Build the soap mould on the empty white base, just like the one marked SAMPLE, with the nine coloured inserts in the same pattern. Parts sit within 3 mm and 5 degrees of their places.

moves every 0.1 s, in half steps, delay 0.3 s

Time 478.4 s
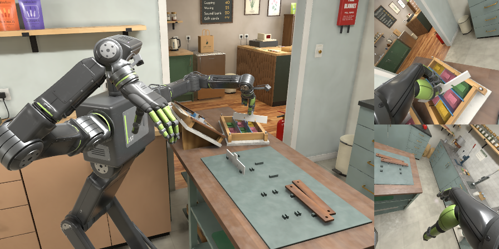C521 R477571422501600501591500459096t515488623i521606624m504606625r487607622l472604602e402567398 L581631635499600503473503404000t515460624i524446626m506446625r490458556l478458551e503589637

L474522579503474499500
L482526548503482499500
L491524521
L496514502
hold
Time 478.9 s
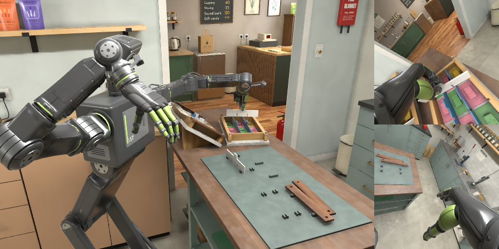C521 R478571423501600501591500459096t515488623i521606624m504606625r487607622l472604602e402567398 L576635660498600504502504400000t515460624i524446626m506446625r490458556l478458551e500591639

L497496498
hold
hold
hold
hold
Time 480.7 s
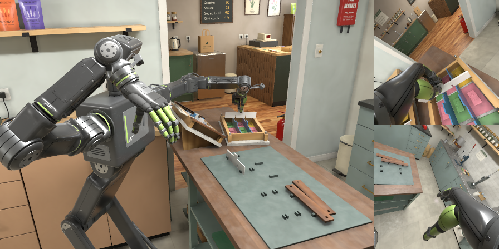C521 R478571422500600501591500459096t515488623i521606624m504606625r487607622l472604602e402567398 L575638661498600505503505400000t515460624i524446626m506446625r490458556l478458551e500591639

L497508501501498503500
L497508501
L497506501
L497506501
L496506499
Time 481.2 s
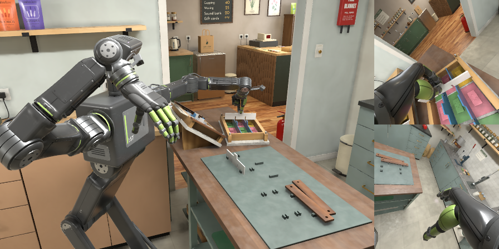C521 R478571422500600501591500459096t515488623i521606624m504606625r487607622l472604602e402567398 L575641661496600505504505400000t515460624i524446626m506446625r490458556l478458551e501592639

L497506498
L498506499
L500504500
L501500498
L499498497
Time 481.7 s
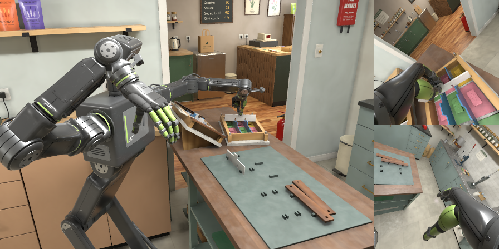C521 R477571422501600501591500459096t515488623i521606624m504606625r487607622l472604602e402567398 L575643662497600505504505400000t515460624i524446626m506446625r490458556l478458551e501592639

L498500499499500497500
L497502501
L496502499501500496500
L492504497500500493500
L491504499500500493500
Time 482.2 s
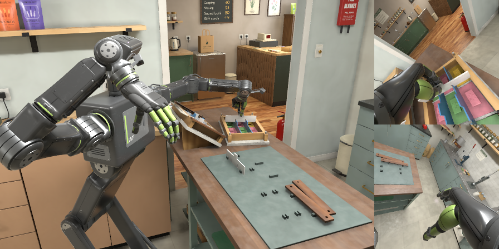C521 R478571422500600501591500459096t515488623i521606624m504606625r487607622l472604602e402567398 L576645662498600504505504400000t515460624i524446626m506446625r490458556l478458551e501592639

hold
L496498499
hold
hold
hold
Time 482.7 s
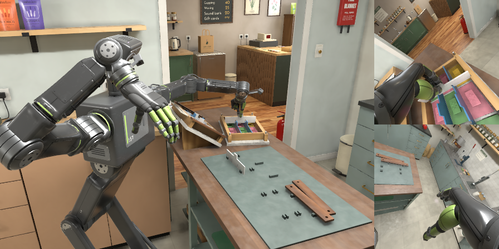C521 R477571422501600501591500459096t515488623i521606624m504606625r487607622l472604602e402567398 L575646662502600504505504400000t515460624i524446626m506446625r490458556l478458551e498592640

L497500498
L497504498501500498500
L498508499
L498508499
L497508498
L497508498
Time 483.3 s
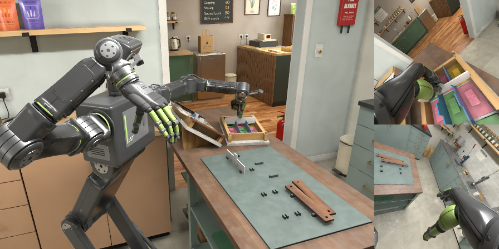C521 R477571422501600501591500459096t515488623i521606624m504606625r487607622l472604602e402567398 L575647661502600505505505400000t515460624i524446626m506446625r490458556l478458551e498593640

L498508499
L498506499
L497506498503500499500
L497508498
L498508499
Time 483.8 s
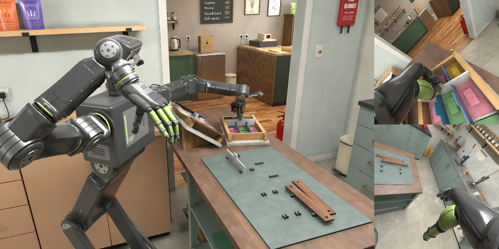C521 R478571422500600501591500459096t515488623i521606624m504606625r487607622l472604602e402567398 L575651661502600505505505400000t515460624i524446626m506446625r490458556l478458551e499593640

L497508501
L497504501
hold
L497498498
hold
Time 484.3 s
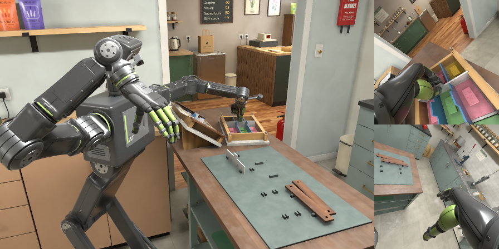C521 R478571422500600501591500459096t515488623i521606624m504606625r487607622l472604602e402567398 L575653661502600506505506400000t515460624i524446626m506446625r490458556l478458551e499593640

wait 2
Lt502481492i498510496m499508496r500499499
Lt501491497i499505498m500504498
Lt500501500i499500500m501500500r500501500
Lt500502500i500498500m500498500r500501500
Lt500504500i500496500m500496500
Lt500510500i500489500m500489500r500501502l500501502
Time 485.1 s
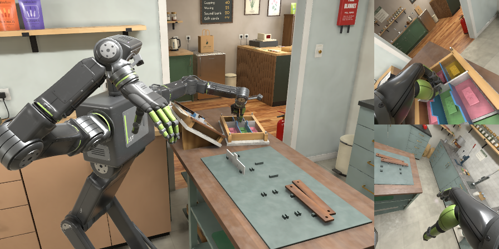C521 R477571422501600501591500459096t515488623i521606624m504606625r487607622l472604602e402567398 L575653661502600506505506400000t515460624i525446626m506446625r490457556l478458551e499593640

Li499490500m500491500r500501506l501502503
Lt500506500i499494500m500495500l501502505
Ll500501503
Lr500500502l500500502
Lr500500502l500500502
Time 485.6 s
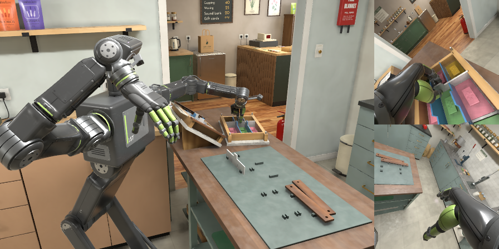C521 R478571422500600501591500459096t515488623i521606624m504606625r487607622l472604602e402567398 L575654661502600506505506400020t515471625i524435626m507435625r490459560l478460554e499593640

Lr500500502
Lr500500502l501500502
Lt500499500r500500502
Ll500500502
Ll500500501
L498488499
L498476499
L501458491500502500500
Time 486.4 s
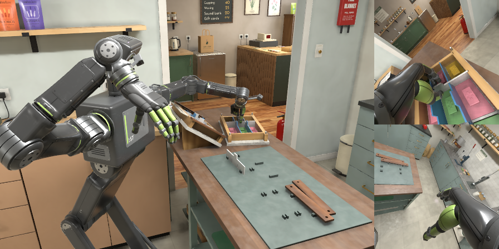C521 R478571422500600501591500459096t515488623i521606624m504606625r487607622l472604602e402567398 L575653661502600506505506400021t515471625i523435626m507435625r490459566l478461559e499593640

L505440477500506500500
L513438456500512500500
L519446431499518502500
L524462413497524501500
L524478403498526499500
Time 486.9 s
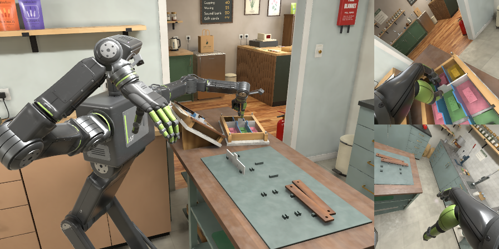C521 R477571423500600501591500459096t515488623i521606624m504606625r487607622l472604602e402567398 L577642656502600506500506400020t515471625i523435626m507435625r490459566l478461559e499592640

L520488398498528499500
L515496397499530502500
Re500500500 L508498397499530502500e521492483
L501498397497530501500e521490483
L495496399497530501500
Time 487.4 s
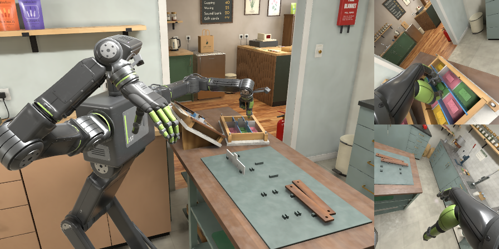C521 R478571422500600501591500459096t515488623i521606624m504606625r487607622l472604602e402567398 L583637627503600504472505404020t515471625i523435626m507435625r490459566l478461559e505591636

L491498398499530502500
L485498399499530502500
L481498399497532501500
L474498401497534501500
L466496403498534503500e517492482
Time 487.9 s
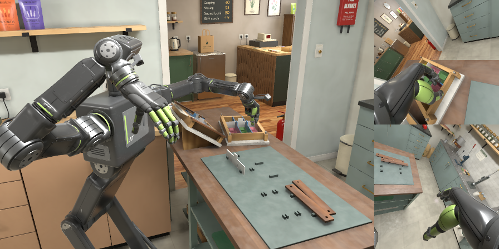C521 R477571422500600501591500459096t515488623i521606624m504606625r487607622l472604602e402567398 L582637602503600502448504414020t515471625i523435626m507435625r490459566l478461559e510590631

L459496406498534503500e518490481
L455498408499534502500
L448500412499534502500
L440500417499534502500
L435504421498534503500
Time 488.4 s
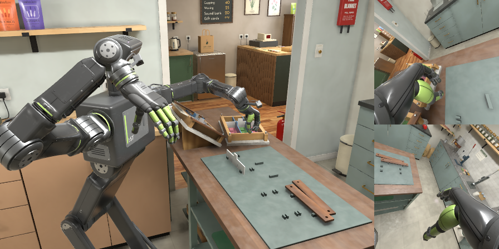C521 R477571422501600501591500459096t515488623i521606624m504606625r487607622l472604602e402567398 L573637575502600500424502435020t515471625i523435626m507435625r490459566l478461559e515589626

L430512427498536503500e513500484
L436524441499532502500e511498488
L448538456499524502500e512510486
L466542472499516502500e507514493
L484536492
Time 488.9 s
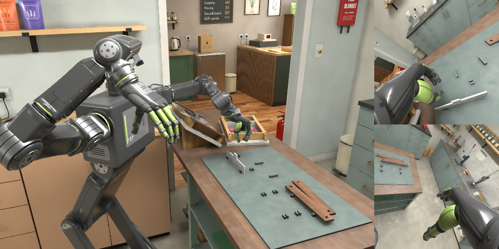C521 R477572422501600501591500459096t515488623i521606624m504606625r487607622l472604602e402567398 L555640555500600500407500463020t515471625i523435626m507435625r490459566l478461559e519589622

L496522499
hold
hold
hold
hold
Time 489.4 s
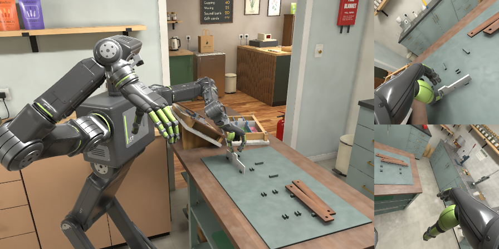C521 R477571422501600501591500459096t515488623i521606624m504606625r487607622l472604602e402567398 L551648551499600499405499470020t515471625i523435626m507435625r490459566l478461559e520592620

hold
hold
L499500504
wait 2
L499498502t500498500i500503500m500501500
L501506503t500496499i500503499
L501514503t501492498i500505499m500504499r500500498l500500498
L501524503t499500500i501500500m500502500r500500501l501500500
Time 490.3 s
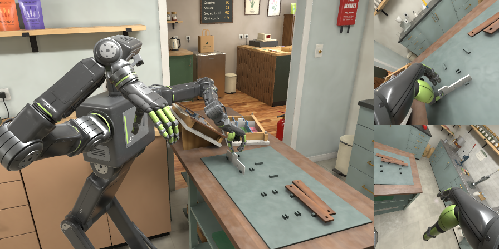C521 R477571422501600501591500459096t515488623i521606624m504606625r487607622l472604602e402567398 L551648551500600499405499469020t515470625i523435626m507435625r490459566l478461559e520592620

L499530502t500502500i500499500
L499526502t500504501r500500501l500500501
L499518502500502500500
L497508501
hold
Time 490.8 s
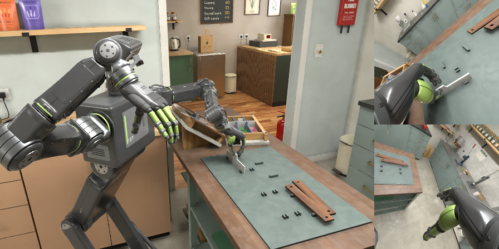C521 R477572422501600501591500459096t515488623i521606624m504606625r487607622l472604602e402567398 L551654552499600499405499469015t515468624i524438625m507438625r490459566l479461559e520595620

hold
L499498502t500495500i500504500m500505500
hold
Lt500495500i500504500m500505500
Lt500495500i500504500m500505500
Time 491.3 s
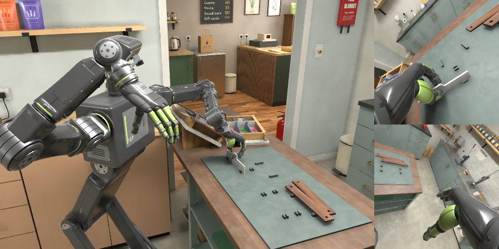C521 R477571422501600501591500459096t515488623i521606624m504606625r487607622l472604602e402567398 L551656552499600499405499470014t515468624i523438625m507439625r490459566l478461559e520595620

Lt500496500i500504500m500505500
Lt500495500i500505500m500505500
Lt500501500i500505500m500501500
Lt500497499i500502500m499502499
Lt500489496i499503498m499505497r500500499l501500499
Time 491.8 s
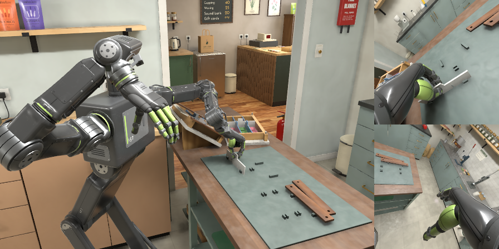C521 R477571422501600501591500459096t515488623i521606624m504606625r487607622l472604602e402567398 L551656552499600499405499470002t515462625i523445625m507446626r490459566l478461559e520595620

Lt501481493i499505497m499508496r500500497l501500497
Lt502478491i498508496m499510495
Lr500500497l501500497
L499490502t502480492m499511495r500500497
L499478502l500500498
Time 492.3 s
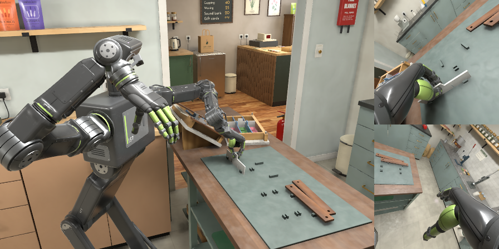C521 R477572422501600501591500459096t515488623i521606624m504606625r487607622l472604602e402567398 L551656552499600499405499470000t515461624i523447625m506447625r490460563l479461557e520595620

L499462502r500500497l500500498
L499446502
L497432501r500499497l500499498
L498422499
L500430500e499468502
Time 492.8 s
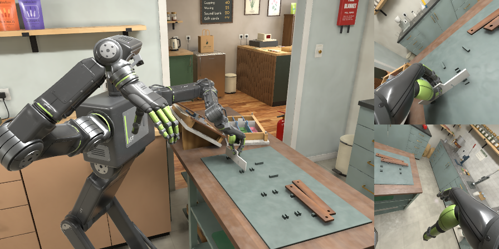C521 R477572422500600501591500459096t515488623i521606624m504606625r487607622l472604602e402567398 L552648552499600499405499470000t515461624i523446625m505448626r490460560l479461554e519593621

L499450502r500499498l500499499e499474497
L499472502
L499488502
Li498509496r499499499l500499499
hold
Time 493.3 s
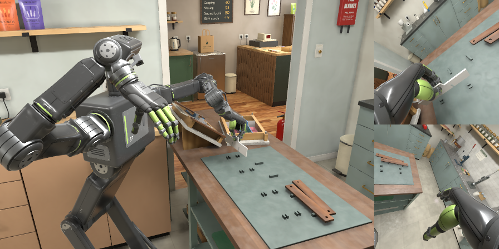C521 R477572422501600501591500459096t515488623i521606624m504606625r487607622l472604602e402567398 L552634552499600499404499470000t515461624i523446625m505448626r490458557l478459552e519587621

hold
hold
L497498501 B502497500
B509490500
B519479500
B527469500
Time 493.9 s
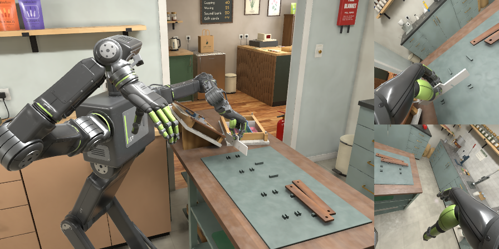C521 R477571422501600501591500459096t515488623i521606624m504606625r487607622l472604602e402567398 L552633552499600499405499470000t515461624i523446625m505448626r490457556l478458551e519587621

B534461501
B538457501
B539455500
B536458500
B532463501
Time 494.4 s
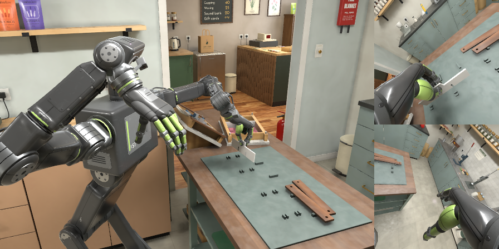C521 R485572399501600501591500459096t515488623i521606624m504606625r487607622l472604602e409567375 L559633529499600499405499470000t515461624i523446625m505448626r490457556l478458551e526587598

B525471500
B517481500
B507492500
hold
Lt501480492m501510494
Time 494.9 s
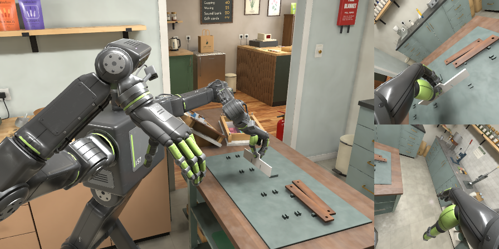C521 R492572375501600502592500460096t515488623i521606624m504606625r487607622l472604602e417567353 L566633505499600500405499470000t515461624i523446625m505448626r490457556l478458551e533587577

hold
hold
Lm498509495
hold
hold
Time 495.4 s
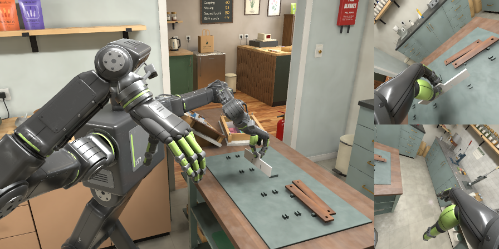C521 R492571377501600501592500460096t515488623i521606624m504606625r487607622l472604602e417567352 L566633507499600499405499470000t515461624i523447625m508448625r490457556l478458551e533587576

hold
hold
L504488508500498500500
L516480513500494500500
L535476530501486498500
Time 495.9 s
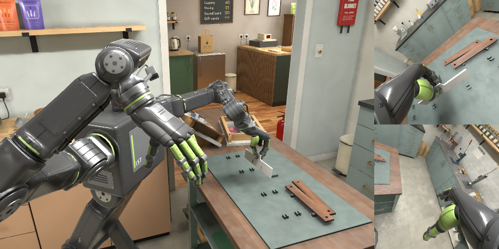C521 R492571377501600501592500460096t515488623i521606624m504606625r487607622l472604602e417567352 L566633506499600499405499470000t515461624i523447625m505447625r490457556l478458551e533587576

L552478551503480499500
L560482569503474499500
L562486580502470497500
L561490586502470497500
L554494589503472499500e483500518
